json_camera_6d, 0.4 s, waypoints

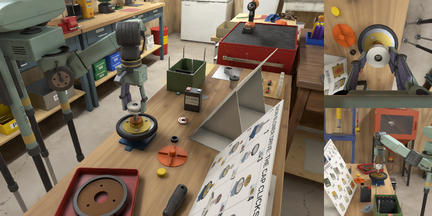R -93 -9 817, 2 85 53, -90 -22 38, 54. Base. Camera 570, -2 -85 -53
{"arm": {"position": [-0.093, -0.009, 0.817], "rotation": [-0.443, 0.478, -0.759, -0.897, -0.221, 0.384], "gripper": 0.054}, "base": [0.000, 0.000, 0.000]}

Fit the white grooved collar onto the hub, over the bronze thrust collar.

{"arm": {"position": [-0.093, -0.001, 0.822], "rotation": [-0.442, 0.477, -0.760, -0.897, -0.220, 0.384], "gripper": 0.045}, "base": [0.000, 0.000, 0.000]}
